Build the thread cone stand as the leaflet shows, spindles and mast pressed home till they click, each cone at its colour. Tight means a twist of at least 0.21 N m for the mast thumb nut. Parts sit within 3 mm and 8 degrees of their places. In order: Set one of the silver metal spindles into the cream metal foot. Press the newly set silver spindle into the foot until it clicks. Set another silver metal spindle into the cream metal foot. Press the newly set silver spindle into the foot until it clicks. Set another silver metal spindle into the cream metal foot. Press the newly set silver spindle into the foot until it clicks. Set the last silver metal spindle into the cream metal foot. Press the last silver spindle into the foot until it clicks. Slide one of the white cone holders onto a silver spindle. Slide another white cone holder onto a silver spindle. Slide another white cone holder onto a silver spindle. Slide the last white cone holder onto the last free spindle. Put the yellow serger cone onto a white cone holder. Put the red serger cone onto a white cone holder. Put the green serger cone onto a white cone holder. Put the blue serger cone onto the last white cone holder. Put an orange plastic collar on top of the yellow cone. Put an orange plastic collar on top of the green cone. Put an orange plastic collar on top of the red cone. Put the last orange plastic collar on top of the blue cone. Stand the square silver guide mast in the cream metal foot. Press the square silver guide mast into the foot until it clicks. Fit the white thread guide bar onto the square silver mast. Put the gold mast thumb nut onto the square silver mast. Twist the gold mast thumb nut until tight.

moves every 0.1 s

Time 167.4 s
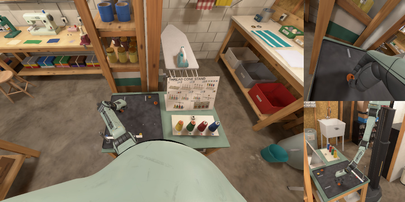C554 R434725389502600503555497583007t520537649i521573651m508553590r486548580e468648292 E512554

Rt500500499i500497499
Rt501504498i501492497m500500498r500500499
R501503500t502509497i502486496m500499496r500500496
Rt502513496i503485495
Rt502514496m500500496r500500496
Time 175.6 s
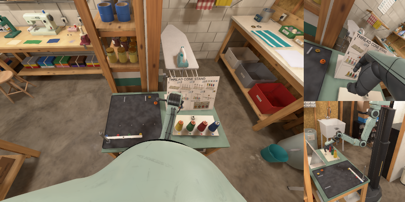C554 R536686378501600503538497592026t519525648i520587650m508552589r486548579e508662270 E512554

R463503537500497500500
R465507539501497501500
R467511539501497501500
R472519537501497500500
R476529534501497500500
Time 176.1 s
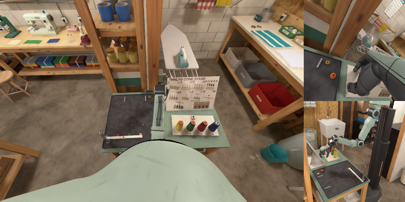C554 R518692400501600502533497594026t519525648i520587650m508552589r486548579e505657285 E512554

R482539527
R488545520
R493545511
R498539504
R500524501
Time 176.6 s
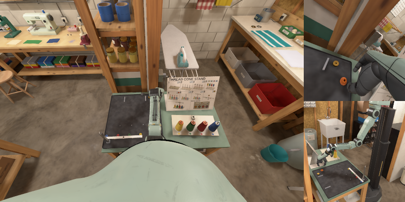C554 R511712409501600502532498595026t519525648i520587650m508552590r486548579e503654292 E512554

R501508500
hold
R501500499
hold
hold
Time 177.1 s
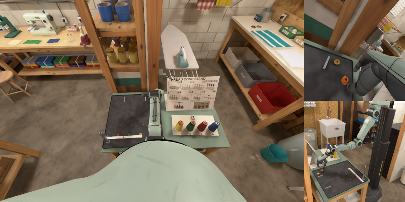C554 R511716409501600503532497595026t519525648i520587650m508552590r486548579e503654291 E512554

R501500499500499500500
hold
hold
hold
R498510500t500503500i500496500
R496519501t500506500i500493500
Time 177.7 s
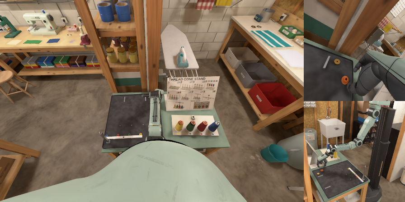C554 R511718409501600503531497595025t519526648i520586650m508552590r486548579e503654291 E512554

R496520501t500509500i501490500
R497516501t500510500i501489500
R498512500t500510500i501489500
R499508500t500509500i501495500
R500504500t500504501i500497500
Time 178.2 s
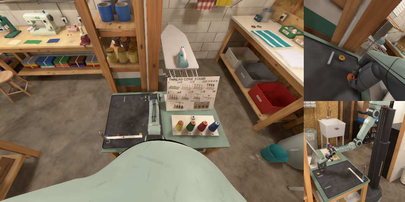C554 R510726410501600503531497595005t519538649i521572651m508552590r486548579e502653293 E512554

R500503500t501502499i501494498m500500499r500500499
Rt501507497i502488496m500500496r500500496
Rt502511495i503484494
Rt502513496i502487496m500500496r500500496
Rt502514496i502486496m500500496r500500497
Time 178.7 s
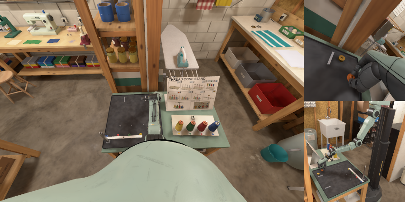C554 R510726410501600503531497595003t519539648i522569650m508552585r486548575e502653293 E512554

R500500499m500500496r500500497
R500490499m500500496r500501497
R500477499
R501464498m500500496r500501497
R503456496500501500500
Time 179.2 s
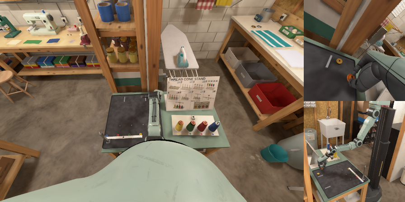C554 R510717409501600503531496595003t520539648i522569650m508553580r486550571e502654291 E512554

R506452493m500500497r500501497
R510452489m500501498
R517457481499501500500
R524466473499503500500m500501499r500501499
R530479466499504500500
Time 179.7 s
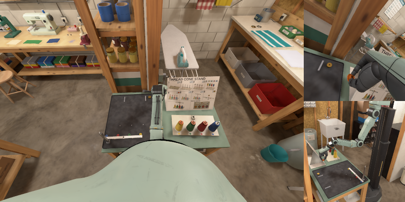C554 R517693401501600504534496594004t520539648i522569650m508554576r486551568e504657284 E512554

R536488462499504500500
R539493462499504500500
R539494463499505500500
R541495465499505500500
R542494466499505500500
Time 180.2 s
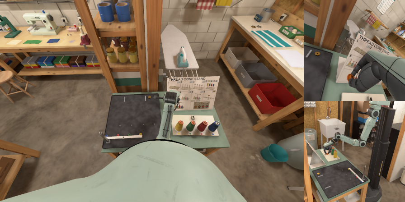C554 R537688380501600504542496591004t520539648i522569650m508554576r486551567e508662270 E512554

R543494468499505500500
R544494469499505500500
R546494471499506499500
R546494473499506499500
R546494474499505500500
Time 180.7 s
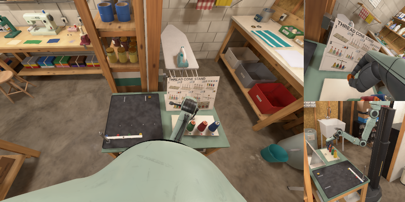C554 R562684364501600504551496586004t520539648i522569650m508554576r486551567e512663264 E512554

R548493476499505500500
R549494478499505499500
R549494480500505499500
R550494482500505499500
R550495483499505500500
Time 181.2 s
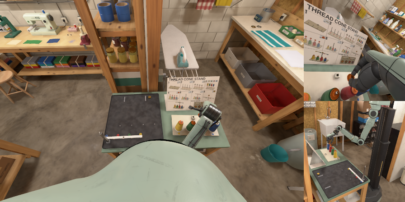C554 R589681351502600503558496581004t520539648i522569650m508554576r486551567e521662265 E512554

R551496485499505500500
R551498487500505499500
R548504489500504499500
R542510491500503499500
R529516495500502499500
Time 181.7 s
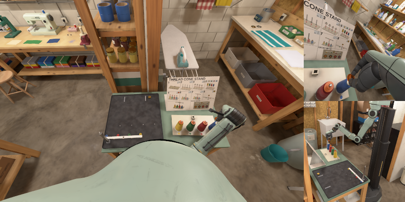C554 R615682344501600503564497577004t520539648i522569650m508554576r486551567e534657269 E512554

R515518498500502499500
R505512499
R500505500
hold
hold
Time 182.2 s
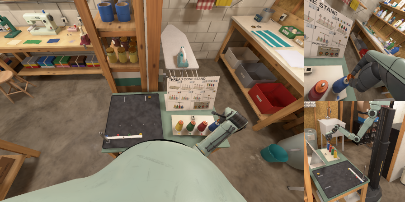C554 R620688343502600503565497576004t520539648i522569650m508554576r486551567e535657268 E512554

hold
hold
hold
R499499501
hold
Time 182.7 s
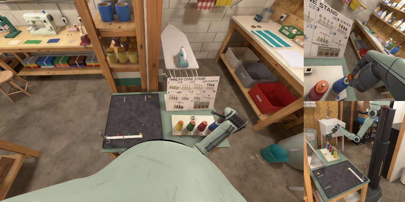C554 R619687344502600503565497575004t520539648i522569650m508554576r486551567e535657268 E512554

hold
hold
R501501499t503514496
R501502499
R500505499
R499508500
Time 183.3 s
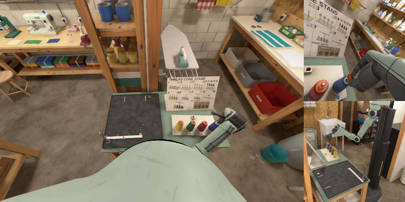C554 R620689343502600503566497575004t521539648i522569650m508554576r486551567e535657268 E512554

R499511500
R500513500
R500511500
R500508500
R500505500
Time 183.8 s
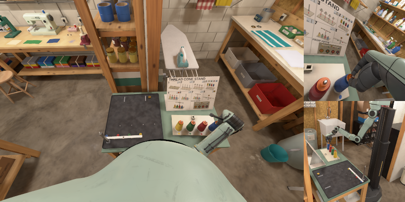C554 R620694343502600503565497576004t521539648i522569650m508554576r486551567e534657268 E512554

R500503500
hold
hold
R499500500
hold
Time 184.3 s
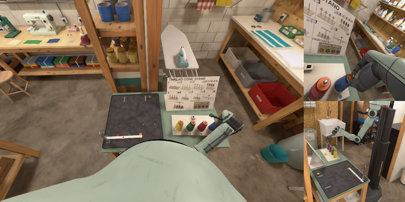C554 R620695343502600503566497575004t521539648i522569650m509554576r486551567e534658267 E512554

hold
R500500500
R500500500500499500500t500507499i501493498
R500500500500498500500t499500500i500500501
R500500500500498500500t500499500i500501500
R500499500500498500500
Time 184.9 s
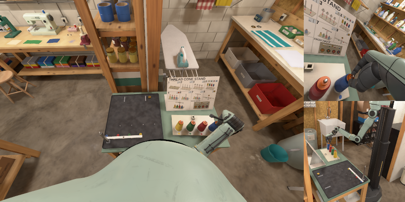C554 R620695343502600503564497577006t520537648i521571651m509554576r486551567e534657267 E512554

R500499500500498500500t501499499i500501499
R500497500500498500500
R497491501500498500500t500495500i499505500m500500501r500500501
R492480502t499491501i498511500m500500502r500498506
R479475505500498500500t499490501i498512500m500499508r500497508
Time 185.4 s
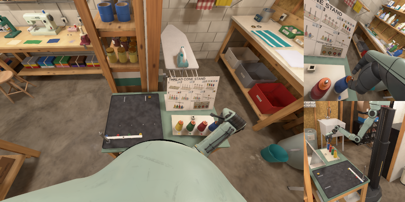C554 R618690344502600503561496579014t520532648i521576650m509554577r486551569e534657268 E512554

R463477509500497500500m500499505r500497508
R452483511500496500500t500498500m499499508r500499506
R447488511500495500500t500501500m499500506r500500504
R446491510500495501500m500500506
R446493509500495501500
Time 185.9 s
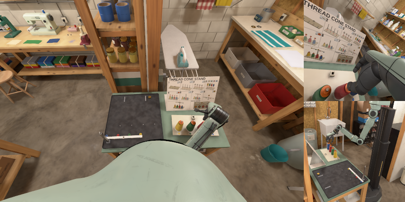C554 R590681350503600504554496584023t520527649i520585650m508552588r486548579e523661265 E512554

R446496508500494501500m500500502r500500501
R445497507500494501500
R445497505499494501500
R445498504500494501500
R445498503500494501500
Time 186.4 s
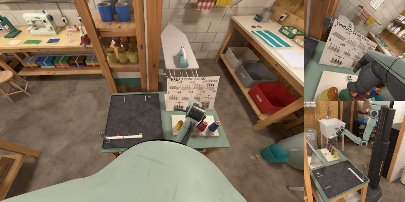C554 R560679353503600504545495589022t520527649i520585650m508552590r486548580e511664258 E512554

R445498502500493501500
R445498500500493501500
R444498499500494501500
R445497498500494501500
R446497497500493501500
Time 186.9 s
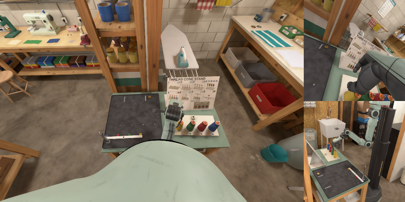C554 R530677353502600504534495594022t520527649i520585650m508552590r486548580e503665250 E512554

R445498495500493501500
R445498494500493501500
R445498493500493501500
R446498492500493501500
R446498490500493501500
